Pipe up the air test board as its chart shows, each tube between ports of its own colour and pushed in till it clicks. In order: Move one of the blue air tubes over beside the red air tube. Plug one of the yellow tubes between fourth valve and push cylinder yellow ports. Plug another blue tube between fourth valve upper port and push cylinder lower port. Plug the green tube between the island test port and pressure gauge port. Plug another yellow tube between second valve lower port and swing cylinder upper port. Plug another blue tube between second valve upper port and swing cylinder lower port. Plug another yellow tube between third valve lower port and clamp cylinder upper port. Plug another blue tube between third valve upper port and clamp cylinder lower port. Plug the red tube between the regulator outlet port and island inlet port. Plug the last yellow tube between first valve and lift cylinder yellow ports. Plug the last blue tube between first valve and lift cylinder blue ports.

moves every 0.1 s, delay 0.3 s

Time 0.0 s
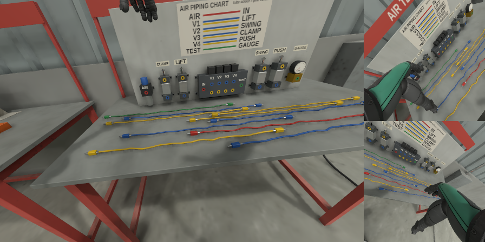C532 R575487286500600500528500596096t515488623i521606624m504606625r487607622l472604602e610497215 L478481343500600500472500404096t515512623i521394624m504394625r487393622l472396602e422491284 E517514

hold
Lm500502500
Li498500500m500519499r500511501l500502501
Li496500500m500544485r500542494l502524507
Li495500500m502555462r502563467l506554496
Lm502540457r503550448l507561468
Li498500500m502517470l505538455
Ll501511465
Lm500501494l500500486
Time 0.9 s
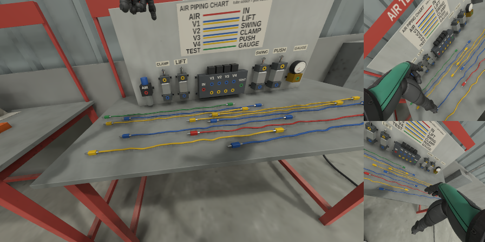C532 R575487286500600500528500596096t515488623i521606624m504606625r487607622l472604602e610498215 L478481343500600500472500404073t515512623i516395624m505453591r489457590l477451597e422491284 E517514

Lm500500495r500500498l501500496
Rm500498500 Lr500499496l501499497
Ri498500500m500481499r500489501l500498501
Ri496500500m500456485r500458494l502476507 Lr500500498l500499498
Ri495500500m502445462r502437467l506446496 Lr500500499
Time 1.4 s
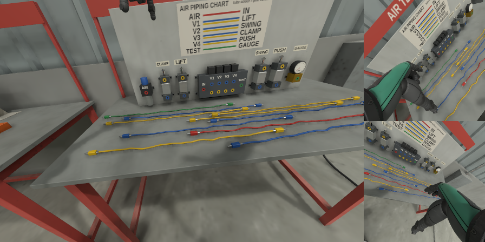C532 R575487286500600500528500596096t515488623i521606624m504606625r487607622l472604602e610497215 L478481343500600500472500404072t515512623i515394624m506457575r490461570l479462562e422491284 E517514

Rm502460457r503450448l507439468
Ri498500500m502483470l505462455
Rl501489465
Rm500499494l500501487
Ri500499500m500500495r500501495l500502494
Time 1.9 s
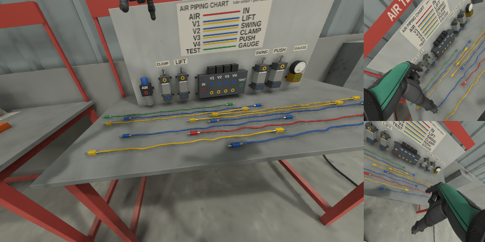C532 R575487286500600500528500596072t515488623i516604624m506545585r490540580l478541586e610497215 L478481343500600500472500404072t515512623i515394624m506457574r490460566l479461560e422491284 E517514

R500498500t500506501i500494501 L500498500t500494502i500505502
R500497500t500511501i500489501 L500496500t500489502i500511502
R500497499t500512501i500486501 Lt500489501i500511501
R500498499t500513500i500486500 L500498499t500489500i500512500
Rt500512500i500487500 Lt500491499i500510499
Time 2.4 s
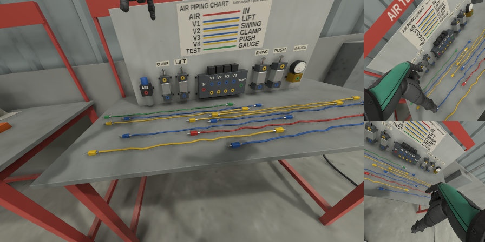C532 R575487286500600500528500596066t515491624i516601625m506544574r490540567l478539560e610497216 L478480343500600500472500404067t515509624i515397625m506457574r490460566l479461560e422491284 E517514

Rt500513500i500487500 Lt500490500i500512500
Rt500513500i500488500 Lt500488500i500512500
R500497499t500511500i500488500 L500497499t500488500i500512500
R499492498t500509500i500490500e500497503 L499492498t500490500i500512500e502498503
R499486497501500500500t500509500i500496500e500492504 L499486497501500500500t500491500i500510500e503495505
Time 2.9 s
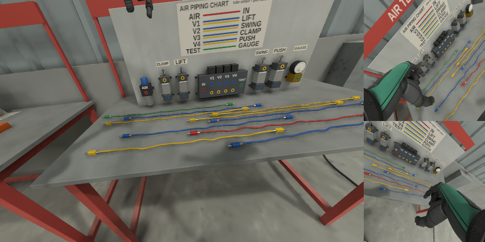C532 R575486286500600500528500596032t515514624i516577625m506544574r490540566l479539560e609497216 L478480343500600500472500404037t515490625i515420625m506457574r490460566l479461560e423490284 E517514

R499481497t500501500e500486502 L499480497t500491500i500505500e503489503
R499478497t501508498i501489497m500500499r500500499l500500499e499481501 L499477497t500501500e504484501
R499474498t500501500i499498500m501500500r500500499e497477500 L500473498t501491498i501512497m500500499r500500498l500500499e506479499
R500471499500500499500t500506499i500496499m501500500e495474500 L500471499500500500500t500498500i500502500m500499500r500500499l500499500e509477497
R500473500t501517496i502486496m500500498r500500498l501500498e495476500 L500473500t500492499i500505499m500499500e508477496
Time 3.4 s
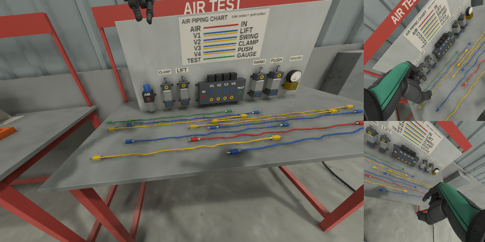C530 R576488289500600501528499596016t515524624i516566625m506543574r490540566l478539560e610501221 L480481346501600501472501404017t515477625i516432625m506457574r490460566l479461560e426495289 E517514

R500476500t500501501i500502501m499500500r500500501l501500501e497478498 L500477500t501482495i502514495m500500498r500500498l500500498e505479496
R500479500t500505499i500496499m499500500r499500500l501500500e498478497 L500479500t502472489i504526489m500500497r500500497l500500497e504480497
R500478500t499491502i498510502m500500502r500500501l500500501e498478496 L500478500t499506501i498492502m500500501r500500501l500501501e503479496
R500478500i499506501m500500501e498477496 L500478500m500500502l500500502e504478495
R500478500e497478496 L500478500i497486504e504479495
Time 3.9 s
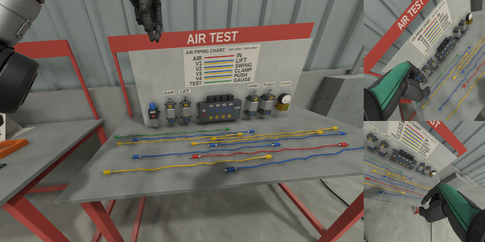C526 R578490295501600501529499596003t516534623i516559624m506543573r490540565l479539559e610505228 L482483353501600501472501404000t516462621i517447622m506456573r490460564l479461558e432500295 E517514

R500480501e498479497 L500480501e504480496
R500478501e497478498 L501478501e505479496
R500477501e497477497 L501477501e505478495
R500478500e497478497 L500478500e505478496
R500478500e497478497 L500478500e506479496
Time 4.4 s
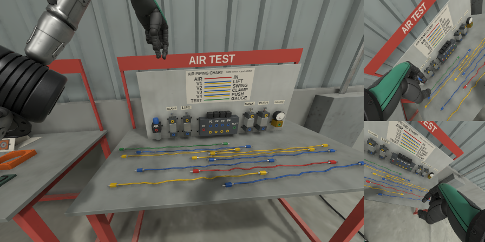C522 R581494303500600501529499596013t515527624i515566625m506543574r490540566l479539559e611508233 L485487361501600501471501404013t515473624i515435625m506456574r490460566l479461559e437503300 E517514

R500479501e497479498 L500479501e505480496
R501480501e498479498 L500480502e505480496
R501480501e498480498 L501480502e505480496
R500479501e497479499 L501480501e506479496
R500481501e497481500 L500481500e506481497
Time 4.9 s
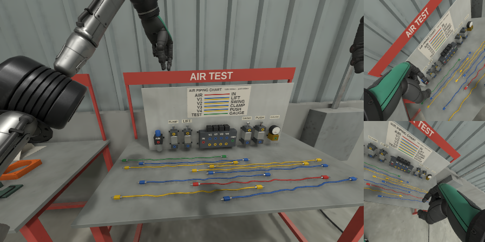C519 R583497309501600501529499596013t515527624i515566625m506543574r490540566l479539559e611510237 L487490368501600501471501404013t515473624i515435625m506456574r490460566l479461559e442506304 E517514

R500484501e498483500 L500484501e506485498
R500487501499500500500e500486500 L500488502499500500500e504488500
R500492501e501490500 L501493502e502493502
R500497501 Le502499502
hold
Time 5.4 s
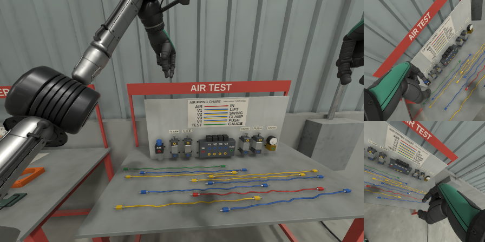C517 R584499313500600501529499596013t515527624i515566625m506543574r490540566l479539559e611513241 L488492372501600501471501404013t515473624i515435625m506456574r490460566l479461559e446508306 E517514

L500500500
R500498500
hold
E496504
E478521
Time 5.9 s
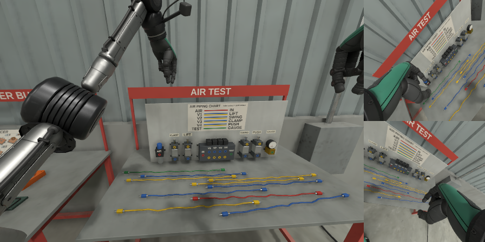C517 R584501314500600500529500596013t515527624i515566625m506543574r490540566l479539559e612514242 L489495373501600500471500404013t515473624i515435625m506456574r490460566l479461559e447511308 E517514

E453545
E434563
E436561
E456541
hold
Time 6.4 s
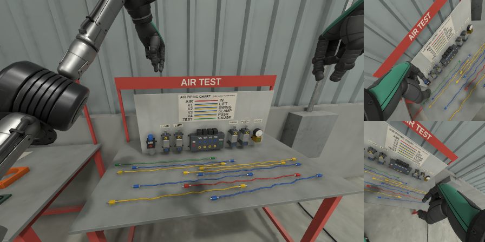C525 R571498326500600500515500599013t515527624i515566625m506543574r490540566l479539559e608510258 L468492371501600500485500401013t515473624i515435625m506456574r490460566l479461559e436507300 E509522

L500499499
hold
hold
hold
hold
